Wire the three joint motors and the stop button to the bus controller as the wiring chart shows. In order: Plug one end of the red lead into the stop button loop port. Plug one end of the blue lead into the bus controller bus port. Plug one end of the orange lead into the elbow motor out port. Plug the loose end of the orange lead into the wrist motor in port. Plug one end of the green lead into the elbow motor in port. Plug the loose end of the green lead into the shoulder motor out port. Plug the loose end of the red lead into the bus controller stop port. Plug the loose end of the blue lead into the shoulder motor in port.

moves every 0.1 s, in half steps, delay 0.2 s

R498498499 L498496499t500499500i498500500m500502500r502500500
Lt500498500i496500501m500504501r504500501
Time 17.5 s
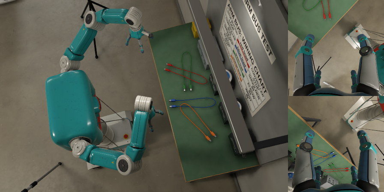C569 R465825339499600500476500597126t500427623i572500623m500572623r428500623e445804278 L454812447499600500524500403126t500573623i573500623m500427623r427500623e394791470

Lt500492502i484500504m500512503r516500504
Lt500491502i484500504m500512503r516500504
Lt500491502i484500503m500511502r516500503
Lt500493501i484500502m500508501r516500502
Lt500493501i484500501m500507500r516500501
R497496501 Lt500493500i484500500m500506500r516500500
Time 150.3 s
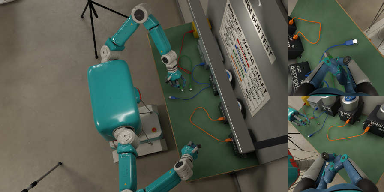C569 R522848308528567569514568428019t500509610i482500573m500541623r513500596e443818236 L505873396515579440407492465008t500492612i483500576m500471623r512500597e461791476

Rt500514481 L497468445479486552500
Rt500514480 L503474444475486550500
L512480444472484548500
Rt500513483 L519486444470484547500
L526494443468484546500t500485482e542576483
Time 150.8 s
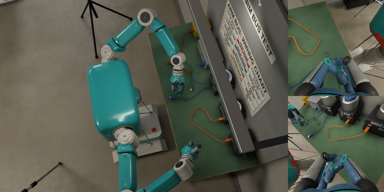C569 R522848308528567569514568428019t500509610i482500573m500541623r513500596e443818236 L504865382489566426429442460008t500492612i483500576m500471623r512500597e470803474

Rt500514482 L531500446468482544500e539580481
Rt500514481 L537504452467482541500e534590485
Rt500514480e501506498 L541508457465482540500t500486484e530598485
L545512459462478538500e522604485
Rt500514483 L546516462462474533500e514604487
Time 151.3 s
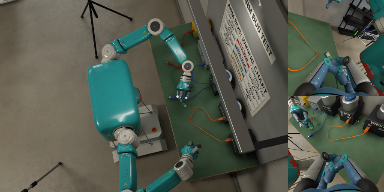C569 R522848307528567569514568428019t500509611i482500573m500541623r513500596e443818236 L512863367481534408466410474008t500492612i483500576m500471623r512500597e480825470

L547516467465470528500
Rt500514482 L548518470467466525500
Rt500514481 L551520472473460522500t500486482
Rt500514480 L551520476481454517500
L551520481493450512500t500485482
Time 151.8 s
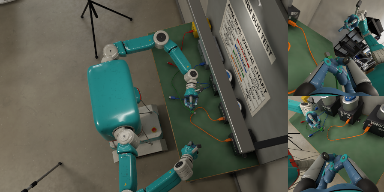C569 R522848307528567569514568428019t500509612i482500573m500541623r513500596e443819236 L526868358502499400497400501008t500492612i483500576m500471623r512500597e482852466

Rt500513483 L550520483506450510500t500486484
L552520486516450509500
Rt500514482 L551522493523452511500
Rt500514481 L552522502529454514500
Rt500514480 L552522510530456515500e508494467
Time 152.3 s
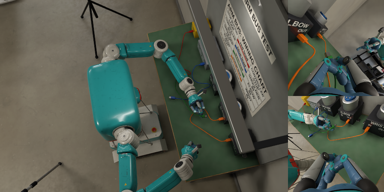C569 R522848307528567569514568428019t500509611i482500573m500541623r513500596e443819236 L542874353546504411507400500008t500492612i483500576m500471623r512500597e479867461

L545520517530462515500t500486482e510484471
Rt500514483 L534518525527470513500t500485482
L523512525518480508500t500485481
Rt500514482 L512506519509490505500
Rt500514481 L506502510503496502500t500486484
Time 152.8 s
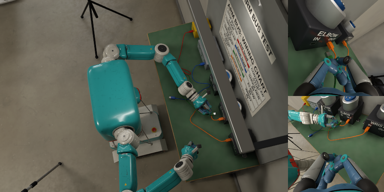C569 R522848308528567569514568428019t500509611i482500573m500541623r513500596e443819236 L554881358570531436523405479008t500492612i483500576m500471623r512500597e481863455

Rt500514480
hold
Rt500513483
hold
Rt500514482 Lt500486482
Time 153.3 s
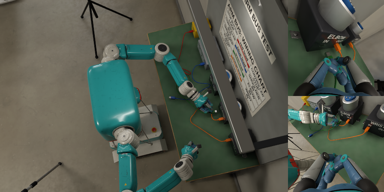C569 R522848307528567569514568428019t500509610i482500573m500541623r513500596e443819236 L555882360571534438526406478008t500492612i483500576m500471623r512500597e481863455

Rt500514481 L502496504498498499500t500485482
Rt500514480 L510494511497494498500t500485480
L516494512497492498500t500485481
Rt500514483 L517496510497492498500t500486484
L511496504497494498500
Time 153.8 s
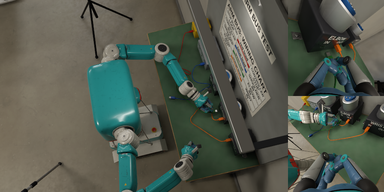C569 R522848308528567569514568428019t500509610i482500573m500541623r513500596e443819236 L557882362573532440525405480008t500492611i483500576m500471623r512500597e481864455

Rt500514482
Rt500514481
Rt500514480 L499498502
Lt500486482
Rt500513483
